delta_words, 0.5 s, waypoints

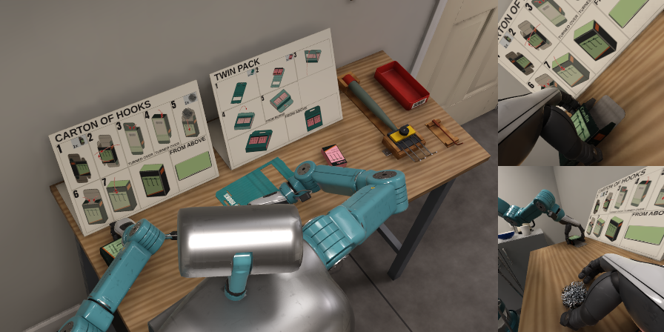R 161 1546 959, -19 65 -74, -97 0 25, 68, tips 15 5 124, 21 88 125, 5 88 125. L -172 1547 905, -7 100 -5, 57 0 -82, 74, tips 15 -2 125, 21 -92 126, 4 -91 125. Base. Camera 1567, 7 79 61, 100 -9 0

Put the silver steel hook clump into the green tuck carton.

R right 1 down 1 near 1 tipaway 0 close 36t500510500i500489500m499492500 L right 0 close 27t500489500i500509500m500509500 B500500500
